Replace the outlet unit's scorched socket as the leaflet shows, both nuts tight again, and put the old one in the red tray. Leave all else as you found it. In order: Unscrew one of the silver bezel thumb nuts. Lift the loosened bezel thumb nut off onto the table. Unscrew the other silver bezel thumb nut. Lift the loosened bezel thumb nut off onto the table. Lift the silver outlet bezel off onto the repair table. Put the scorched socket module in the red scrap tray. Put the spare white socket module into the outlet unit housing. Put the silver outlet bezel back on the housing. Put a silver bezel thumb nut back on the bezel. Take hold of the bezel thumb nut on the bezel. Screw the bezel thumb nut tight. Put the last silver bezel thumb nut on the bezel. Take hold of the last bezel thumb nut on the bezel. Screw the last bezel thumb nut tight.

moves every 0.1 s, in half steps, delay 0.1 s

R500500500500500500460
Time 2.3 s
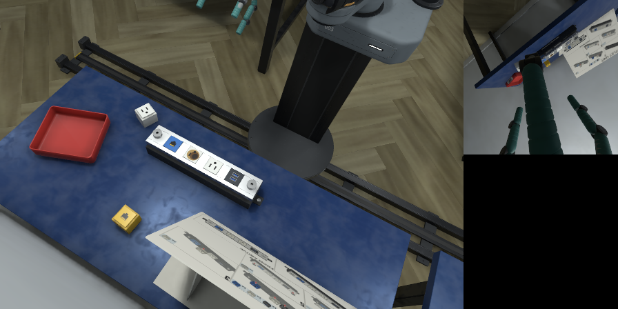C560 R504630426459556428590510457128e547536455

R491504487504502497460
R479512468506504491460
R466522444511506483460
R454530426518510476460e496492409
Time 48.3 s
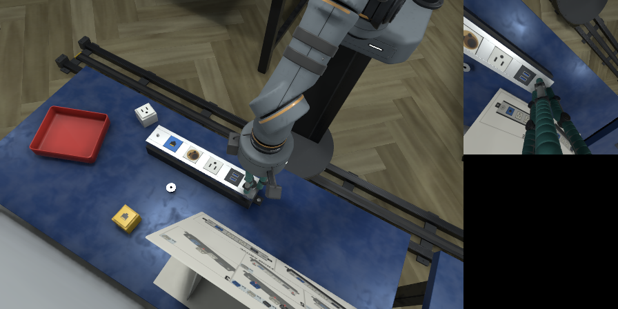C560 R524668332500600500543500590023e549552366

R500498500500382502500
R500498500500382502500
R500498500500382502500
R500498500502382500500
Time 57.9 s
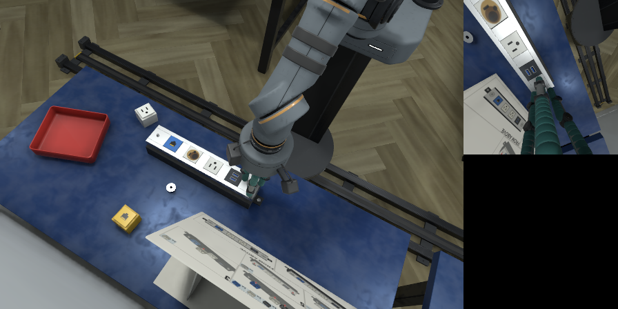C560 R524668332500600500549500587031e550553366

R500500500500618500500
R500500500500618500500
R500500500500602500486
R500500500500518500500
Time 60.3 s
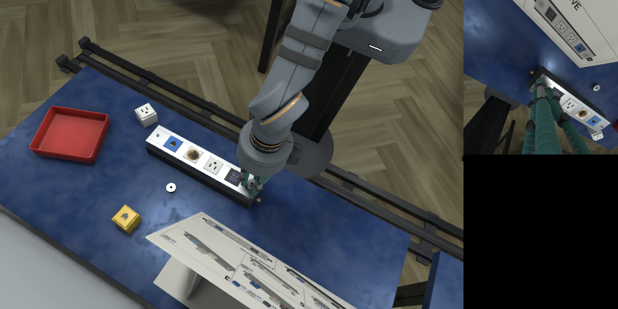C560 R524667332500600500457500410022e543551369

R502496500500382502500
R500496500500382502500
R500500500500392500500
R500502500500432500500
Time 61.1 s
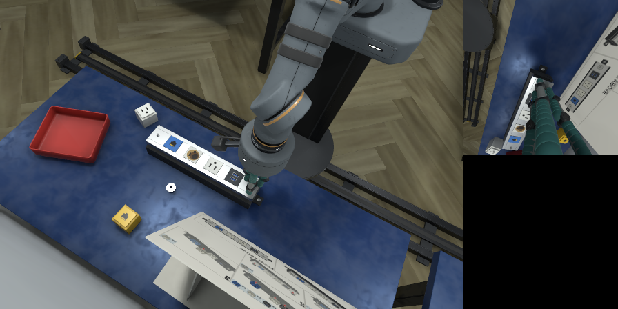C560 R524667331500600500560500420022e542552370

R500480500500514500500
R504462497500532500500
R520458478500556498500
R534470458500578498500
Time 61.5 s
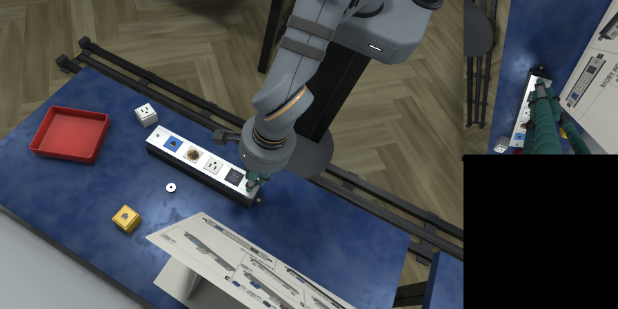C560 R525661331500600499545500411022e544549372

R543496448502590500500
R544520446502596500500
R543532448500596500500
R539538451498596500500
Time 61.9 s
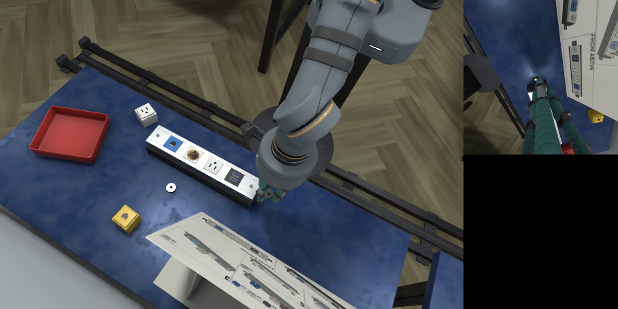C560 R533661321500600501487501401022e549552365

R534548458498598500500
R528560466498596500500
R518564476498584500500
R509562486498570500500
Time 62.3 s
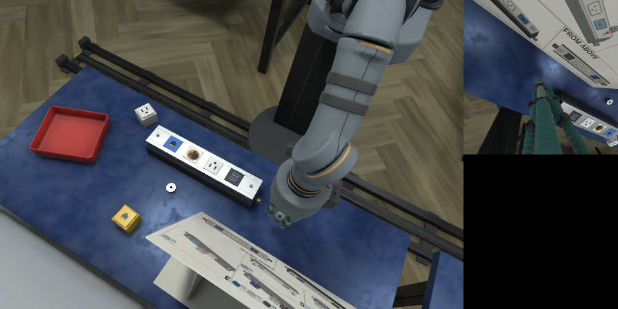C560 R541673311500600501419501441022e555564353

R503548495498550500500
R500532500498530500500
R500516502498514500500
hold
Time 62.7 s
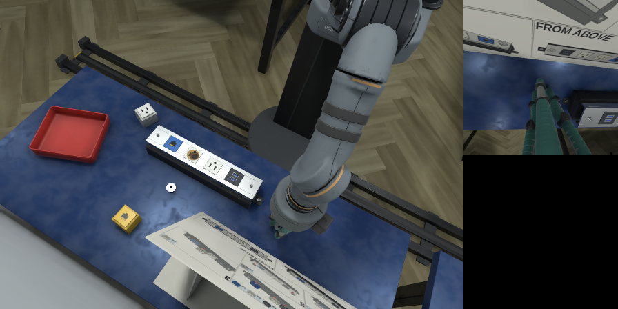C560 R542683310500600501404500471022e555568351

hold
R498500500500500500515
hold
hold
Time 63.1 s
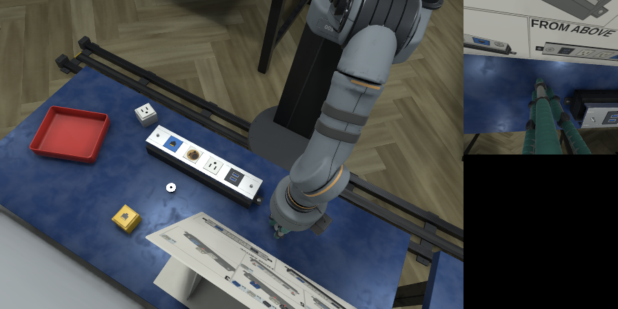C560 R542683310500600500404500472025e555568351

R500500500
hold
hold
R500496500
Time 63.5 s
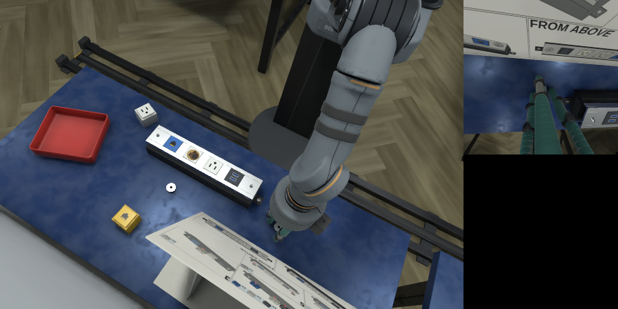C560 R542683310500600500404500472037e555568351

R500478500498496502500
R498456500498492509540
R494430501494486522540
R487414507493482536540
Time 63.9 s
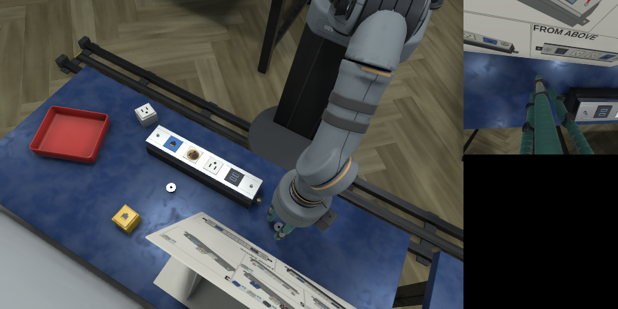C560 R541674310492600497406491466043e559560354

R471412518493478546540
R453420530496476548540
R435438540499474543540
R424458548504474538532e511466533
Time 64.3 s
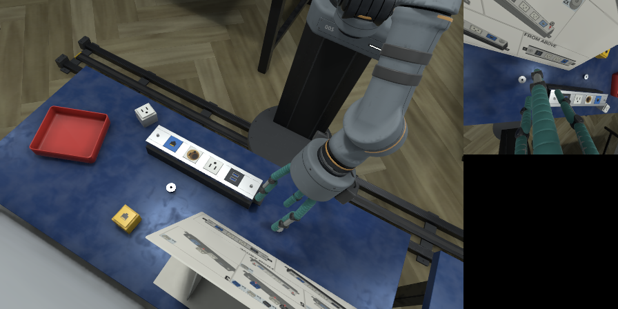C560 R531657316462592488422461451077e568545364

R419478553508474527500e487478527
R421492555513474514500
R420500559518476498500
R420502559520476486500
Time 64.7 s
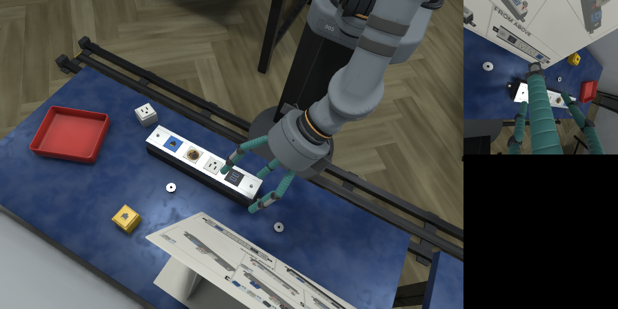C560 R514654328455588487438459433100e561541371

R432502549516480478500
R447502539516482476500e417504542
R452502536515482474500e414512540
R449512541514482469500
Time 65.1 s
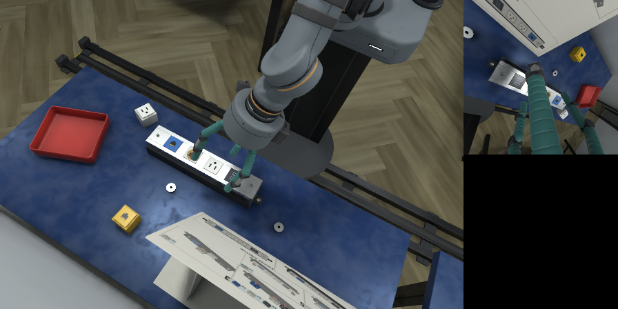C560 R501654338472596493443478421100e543542380

R446522544515480462500
R460532533511482465500
R479540517507486474500
R495532507503492485500
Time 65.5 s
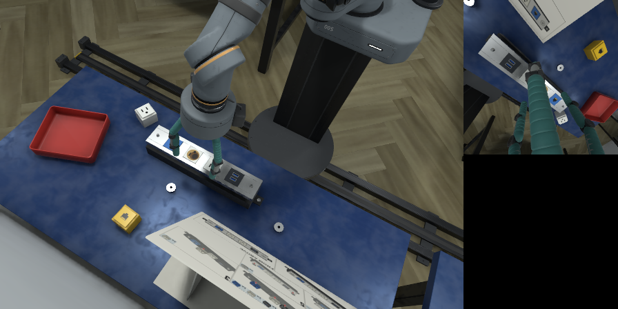C560 R493661345497600500450498413100e526552382

R500516502501498494500
hold
hold
hold
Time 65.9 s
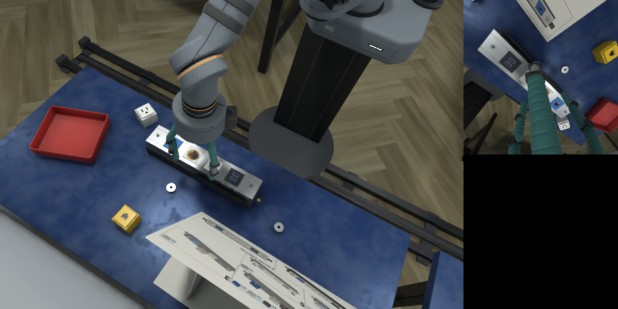C560 R493663345500600500451500413100e524554382

hold
hold
R500516500500500500494
R500532500
R500536500
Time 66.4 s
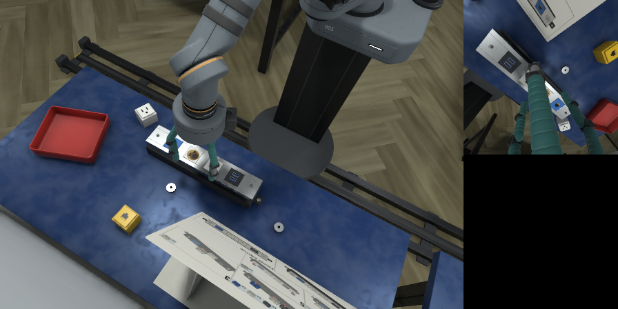C560 R493666345500600500451500413094e523555381

R500532500
R502526502
R502520502500500500476
R500512500
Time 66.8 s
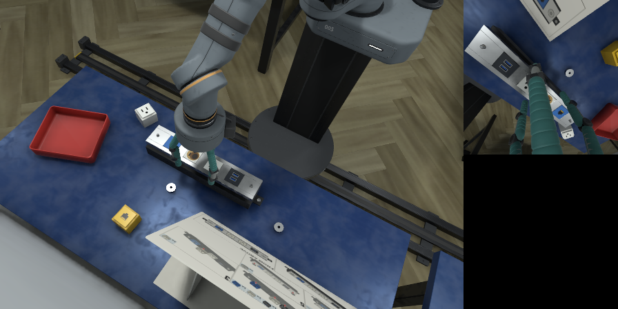C560 R493672346500600500451500413090e521559379

hold
R500502500
hold
hold
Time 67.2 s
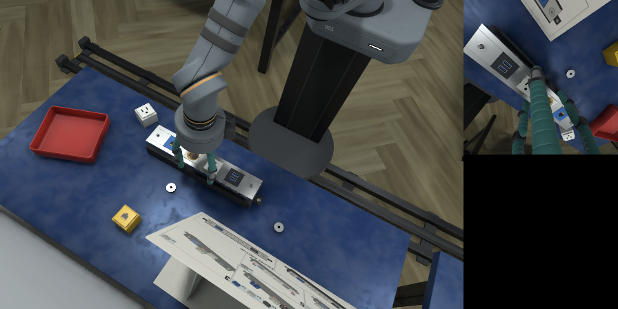C560 R493673345500600500451500413082e521559379

hold
hold
R500490500
R500476500
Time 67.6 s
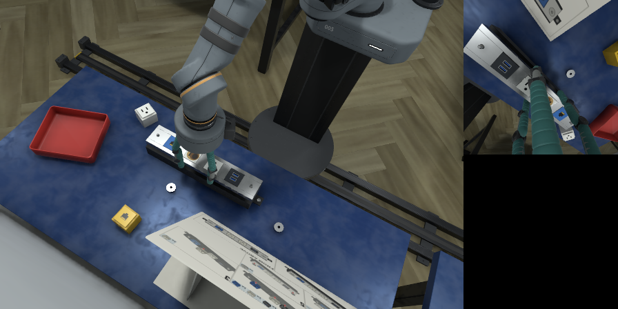C560 R493672345500600500451500413081e521559379

R502456500
R508444498
R534442487
R564448475
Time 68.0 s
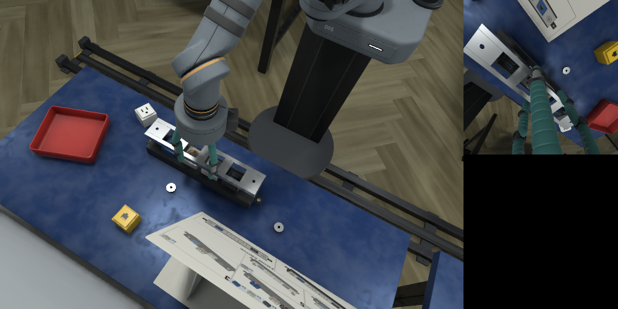C560 R496661344500600499451500413081e526552381

R587470464
R598494461
R600506461
R600506459
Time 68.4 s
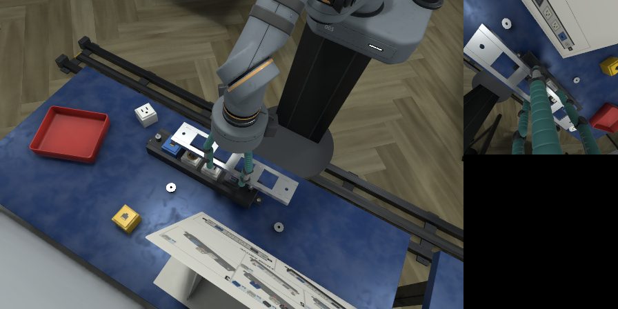C560 R516658336499600500451500413081e539547376

R600504459
R602504461
R602504461
R600504461500500498500
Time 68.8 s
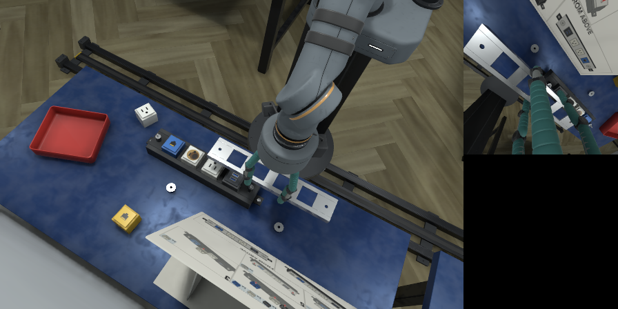C560 R538659327499600500451500413081e552547370

R600506461
R600506461
R602508459
R598516460
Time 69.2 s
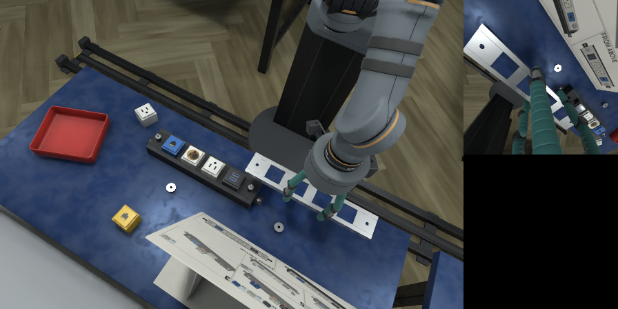C560 R560661318500600500451500413081e566549363

R587540466500498498500
R572560471
R547576480
R524580489
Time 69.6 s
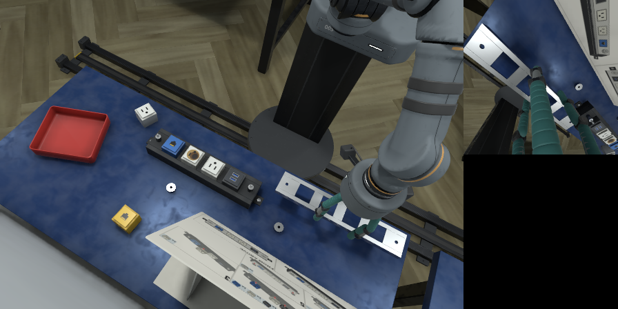C560 R576673312500600501451501413081e576558353

R509564496
R500540500
R498518500
hold
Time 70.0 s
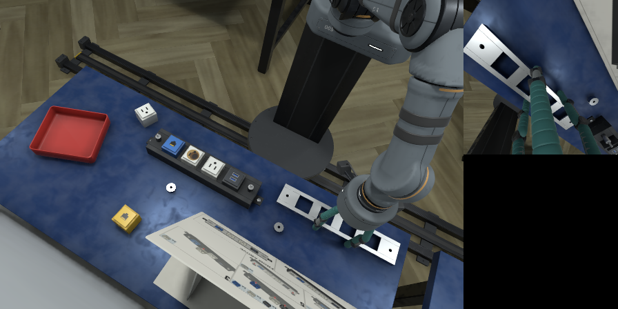C560 R577684312500600500451501413081e577564349

hold
hold
R500500500500502500515
hold
R500500500500500500500
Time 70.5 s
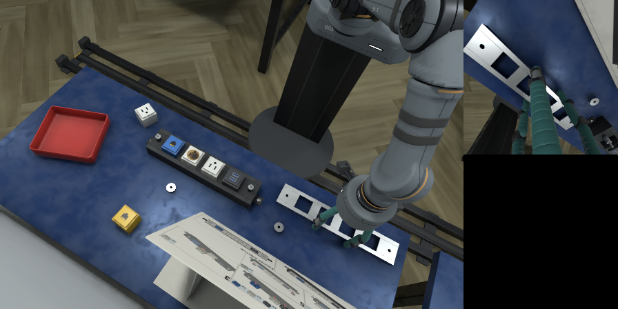C560 R577684311500600500451500413084e577564349

hold
hold
hold
R498488500
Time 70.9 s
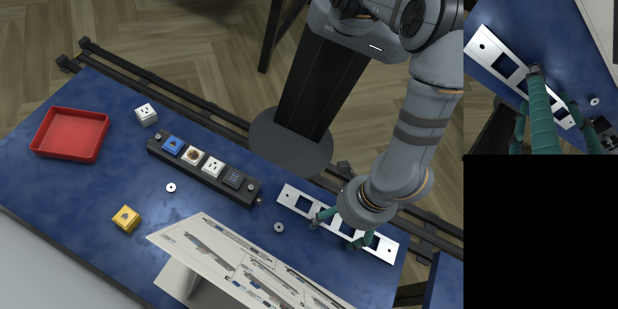C560 R577684311500600500451500413096e577564349

R498466500498500502500
R489442504495504507474
R474424511491508514500
R447428521486512519500
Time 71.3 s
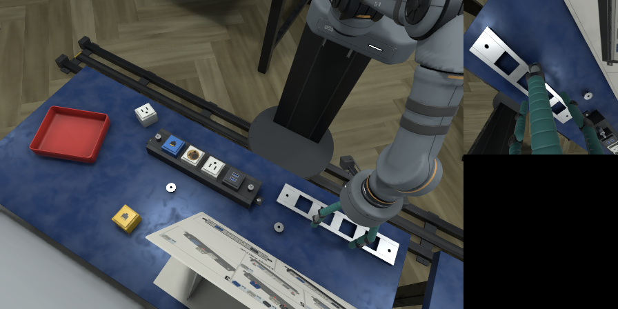C560 R575674312497600497449496414095e577555355

R423452532484512524500
R406474540484514524500
R400486541486516523500
R402488540488516523500
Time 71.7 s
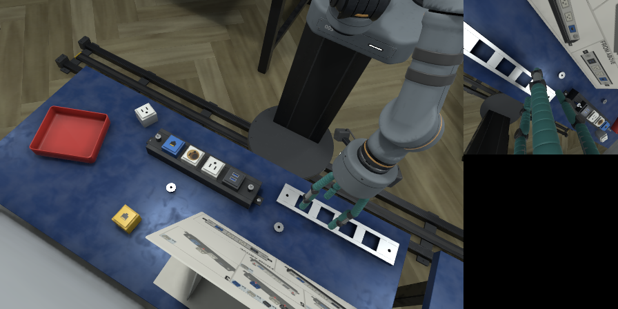C560 R558665319480597486443477421070e573545365

R404490542490516522500
R403490542494518522500
R401490543498518521500
R401490543504518518500
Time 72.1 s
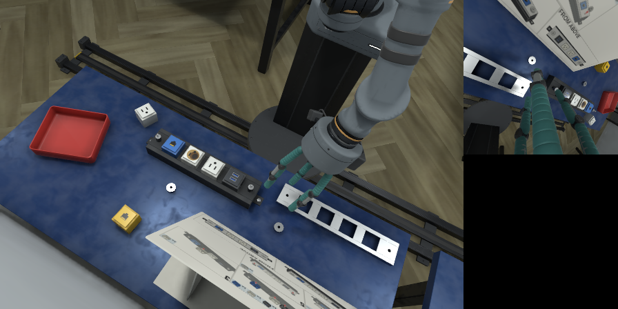C560 R537662328463591484439463430070e565543370

R403492544509520514500
R403492546513520514500
R403490546517520511500
R403490546520522510500
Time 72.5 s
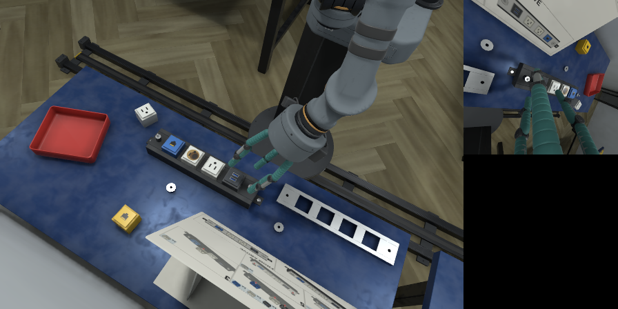C560 R518660337453588494434460436070e558544371

R403490546522522510500
R405490546524520509500
R407492546522518508500
R426504538518514507500
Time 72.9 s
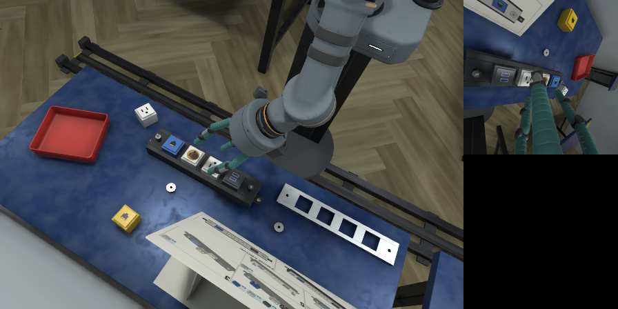C560 R495658348449584519426467442070e545551369

R454522524513510505500
R479526508509504504500
R494514499
hold
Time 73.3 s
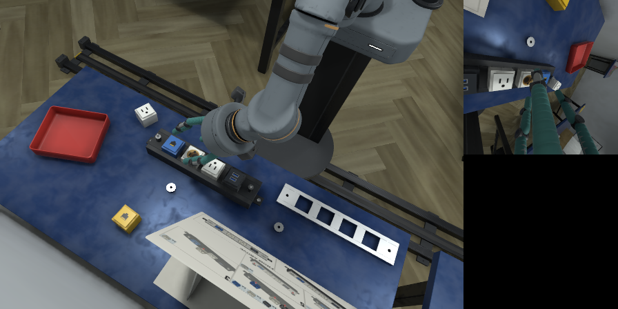C560 R486662353448580530423471444070e541557365

R500500500498500502500
hold
R500500500500500500500
hold
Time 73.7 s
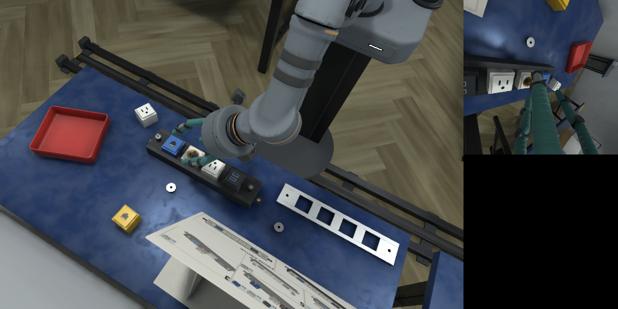C560 R486662353447580529423470444070e541557365

R500500500
hold
hold
hold
R500520500500500500496
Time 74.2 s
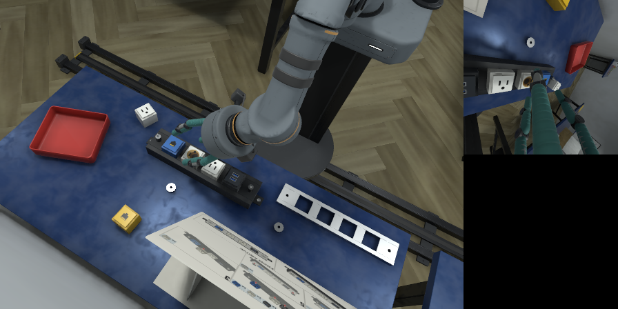C560 R486662353447580529423470444070e541557365

R500538502
R498540500
R498530500500500500481
R500516500
